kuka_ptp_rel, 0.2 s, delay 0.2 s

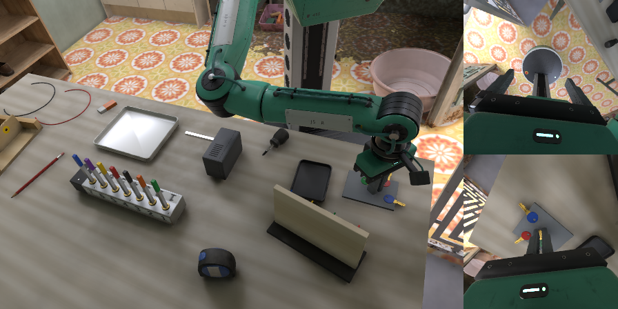R joints 66 24 -69 84 67 -97 39, 647 -107 18, 0 0 -100, 27 -96 0, 6. L joints 106 29 -68 129 -60 103 -74, 337 82 321, 0 0 -100, 0 -100 0, 110. Torso joints 571. Camera 1040 -421 659, -67 2 -74, 17 98 -12

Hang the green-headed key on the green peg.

R: PTP_REL {A1 0.36, A2 0.11, A3 0.25, A4 0.38, A5 0.28, A6 -0.52, A7 0.13}
R: GRIP(0.0)
